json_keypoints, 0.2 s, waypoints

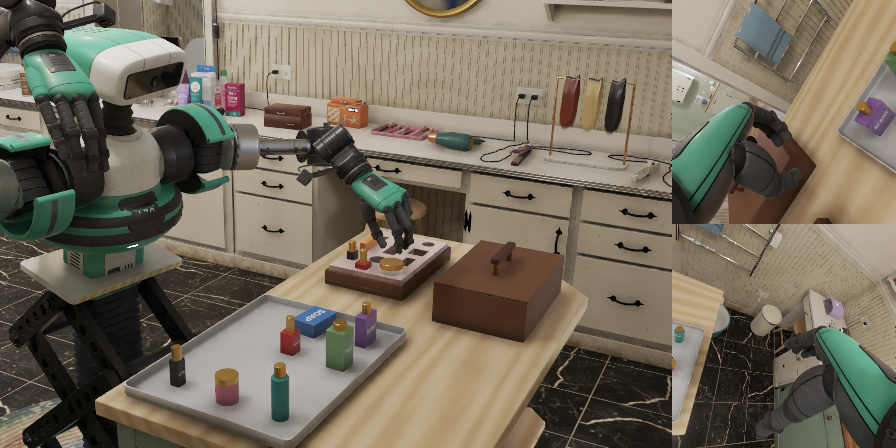R 465 -354 429, 0 0 -100, 98 -21 0, 96, tips 15 -12 123, 21 106 124, 4 106 125, -13 107 122, -28 104 102. L 562 235 163, 22 21 -95, -96 21 -17, 38, tips 15 -20 124, 24 -73 125, 6 -73 125, -10 -40 66, -21 -39 60. Base. Camera 1370 -953 691, -59 74 -32, 78 63 1
{"right": {"points": [464.4, -354.3, 549.1, 407.8, -342.3, 429.0, 521.2, -366.6, 429.2], "thumb": [15.0, -12.0, 123.1], "index": [21.1, 105.6, 124.2], "middle": [4.0, 106.3, 125.3], "ring": [-12.5, 106.7, 121.6], "little": [-28.1, 104.4, 102.2]}, "left": {"points": [536.0, 210.4, 277.5, 534.3, 241.4, 158.0, 589.7, 229.2, 167.9], "thumb": [15.2, -20.4, 124.3], "index": [23.6, -73.0, 125.3], "middle": [6.4, -73.1, 125.0], "ring": [-9.9, -40.2, 66.3], "little": [-21.3, -39.1, 59.8]}, "base": [0.0, 0.0, 0.000]}

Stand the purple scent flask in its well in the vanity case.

{"right": {"points": [464.2, -354.5, 549.1, 407.6, -342.4, 429.1, 521.0, -366.7, 429.1]}, "left": {"points": [556.7, 180.6, 272.1, 544.1, 199.4, 150.8, 601.6, 195.4, 158.1], "thumb": [15.3, -20.1, 124.3], "index": [23.6, -72.3, 125.3], "middle": [6.4, -73.2, 125.1], "ring": [-10.0, -40.6, 66.2], "little": [-21.5, -39.1, 59.3]}}
